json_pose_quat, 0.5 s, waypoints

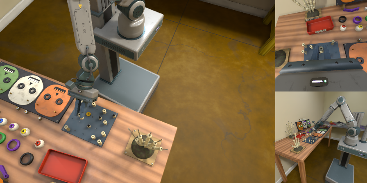R 141 -574 121, 14 -70 -70, -99 -12 -7, 15. Base. Camera 474 -728 871, -20 43 -88, 88 48 3
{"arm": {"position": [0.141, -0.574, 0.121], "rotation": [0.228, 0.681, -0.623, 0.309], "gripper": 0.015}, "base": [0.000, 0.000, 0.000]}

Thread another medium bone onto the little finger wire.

{"arm": {"position": [0.239, -0.544, 0.183], "rotation": [0.184, 0.661, -0.639, 0.348], "gripper": 0.000}}
